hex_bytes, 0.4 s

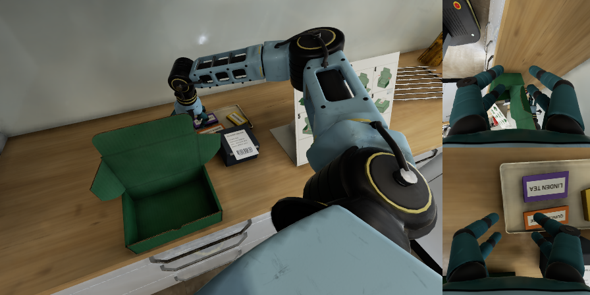R -108 487 518, -5 97 23, 94 -3 33, 54, tips 19 -35 131, 19 35 131, -19 35 131, -19 -35 131. L -410 399 36, 21 84 49, -66 -25 71, 39, tips 18 28 131, 19 -27 131, -19 -27 131, -19 27 131. Base. Head -44 50. Camera 568, 0 77 64, 100 0 0

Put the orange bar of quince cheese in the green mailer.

7F68D27AE84577079765C8007B780080083F80080083F8008007B78007FC801802800800800A67800800800800800800800800800800800800800800800800800
